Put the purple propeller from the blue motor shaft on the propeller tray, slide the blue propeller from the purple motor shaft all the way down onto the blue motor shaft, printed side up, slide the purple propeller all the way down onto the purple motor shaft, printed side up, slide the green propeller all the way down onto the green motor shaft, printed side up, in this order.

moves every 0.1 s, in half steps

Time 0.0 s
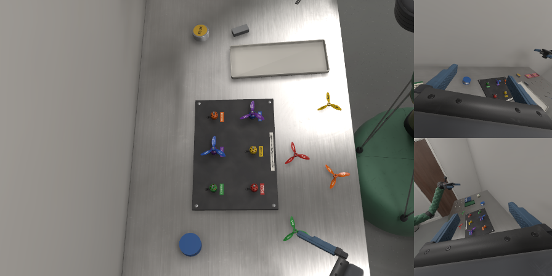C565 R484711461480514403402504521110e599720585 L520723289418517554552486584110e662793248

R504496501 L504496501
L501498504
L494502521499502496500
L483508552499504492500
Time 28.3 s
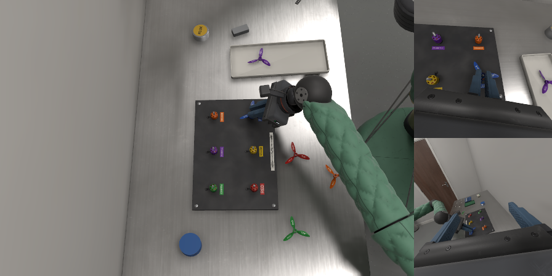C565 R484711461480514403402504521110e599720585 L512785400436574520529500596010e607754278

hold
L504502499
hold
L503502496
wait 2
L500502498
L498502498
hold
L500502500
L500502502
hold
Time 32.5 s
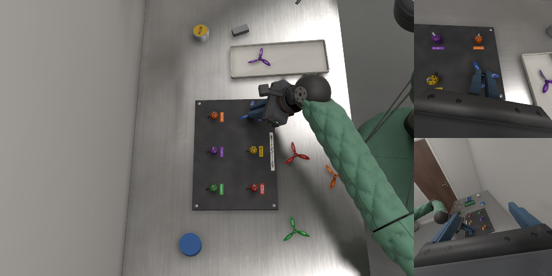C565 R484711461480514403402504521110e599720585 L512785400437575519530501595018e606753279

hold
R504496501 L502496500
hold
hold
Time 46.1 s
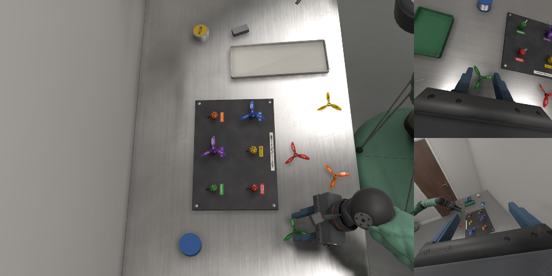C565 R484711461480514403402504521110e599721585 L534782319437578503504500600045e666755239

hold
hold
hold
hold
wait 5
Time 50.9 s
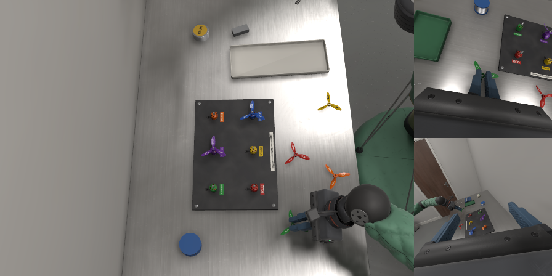C565 R484711461480514403402504521110e599720585 L531779321437578503505500600010e663754240

L440460540
L424474550e408480541
L419488555
L417494556
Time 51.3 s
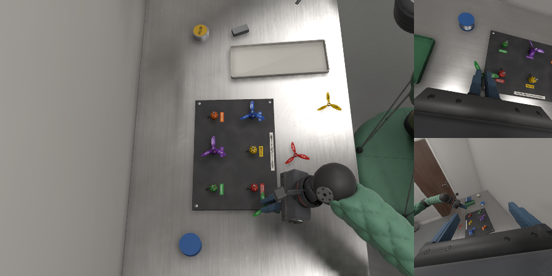C565 R484711461480514403402504521110e599720585 L513776332438578503505500600010e645749248

L420496553
L422500551
L431506547
L449510536e446502541
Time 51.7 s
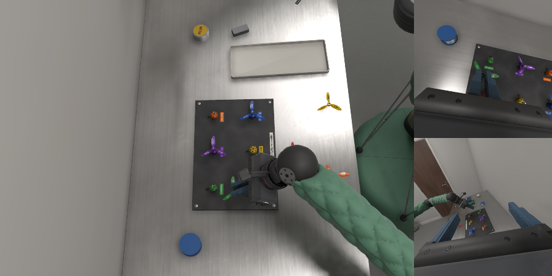C565 R484711461480514403402504521110e599720585 L497777343438578503505500600010e628750259

L470512523e465504528
L488508510
L500504502500500500500
hold
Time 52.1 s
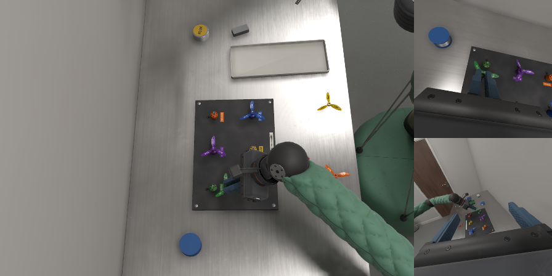C565 R484711461480514403402504521110e599720585 L494779345438578503505500600010e624750262

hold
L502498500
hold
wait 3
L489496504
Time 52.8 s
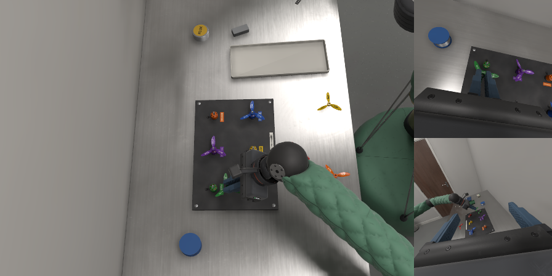C565 R484711461480514403402504521110e599720585 L493779345438578503505500600010e623750262

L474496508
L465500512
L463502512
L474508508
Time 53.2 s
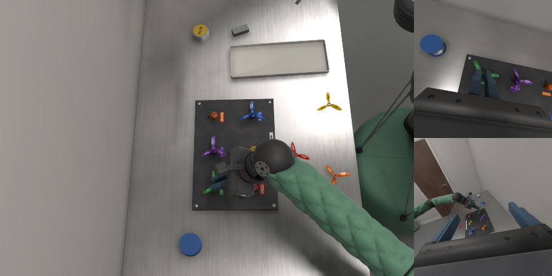C565 R484711461480514403402504521110e599720585 L485780348438578503505500600009e618750267

L489510504
L498506500
hold
hold
hold
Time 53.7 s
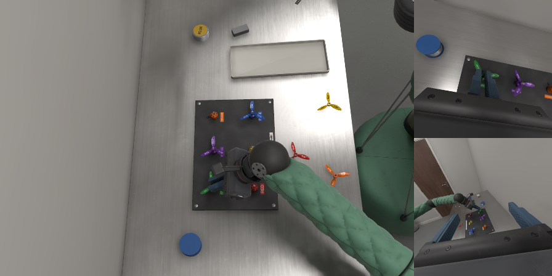C565 R484711461480514403402504521110e599720585 L484781348438578503505500600009e617751268

hold
L502498500
hold
L504500501
L504500501
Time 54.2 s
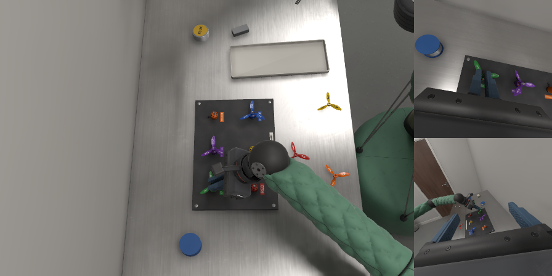C565 R484711461480514403402504521110e599720585 L484782348438578503505500600009e617752268

L502500500
L502500500
L502502500
L502504500
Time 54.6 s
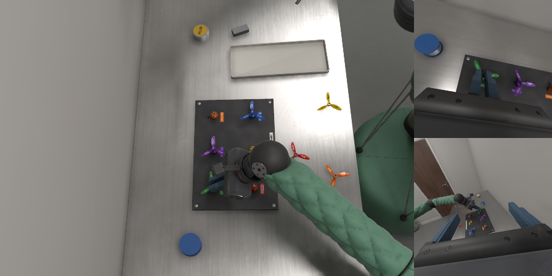C565 R484711461480514403402504521110e599720585 L484782348438578503505500600009e617752268

L502504500
L502506500
L502508500
L502510500
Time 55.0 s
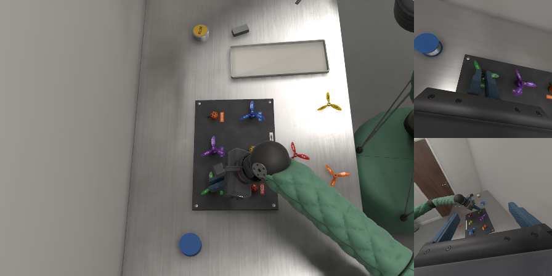C565 R484711461480514403402504521110e599720585 L484783348437578503505500600010e617753268

L502508500
L502502500
L502500498
L502500498
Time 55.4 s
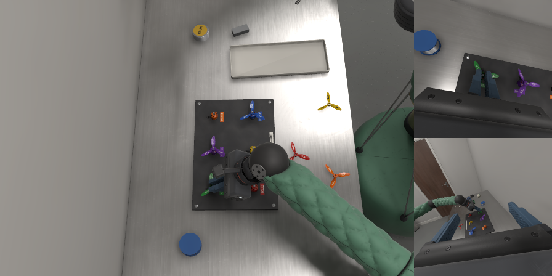C565 R484711461480514403402504521110e599720585 L484785348437578503505500600010e617754268

hold
hold
L502498500500500500514
hold
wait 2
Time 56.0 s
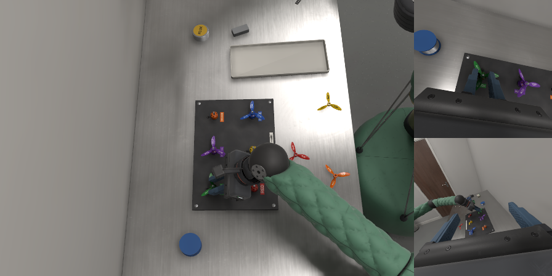C565 R484711461480514403402504521110e599720585 L484786348437578503505500600024e617754268

hold
L504494499
hold
hold
hold
